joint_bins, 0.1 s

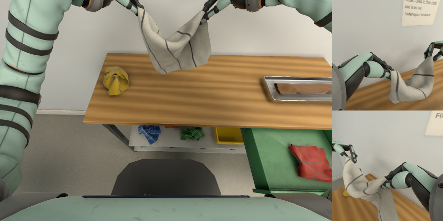R joints 76 70 -51 103 118 -48 54, 539 -104 1149, -13 70 -70, 94 31 13, 0, tips 12 35 106, 18 42 105, 4 42 106. L joints 62 43 -18 112 87 -88 95, 535 68 1163, 5 -71 -70, -99 5 -12, 0, tips 13 -35 106, 20 -43 106, 3 -38 105. Torso joints 249. Base. Head 0 55. Camera 126 0 1355, 47 0 -88, 0 -100 0

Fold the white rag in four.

123 128 127 130 122 136 132 0 128 128 128 128 128 128 128 128 128 139 130 123 124 132 120 133 0 128 128 128 128 128 128 128 128 128 128 128 128 128 128 128
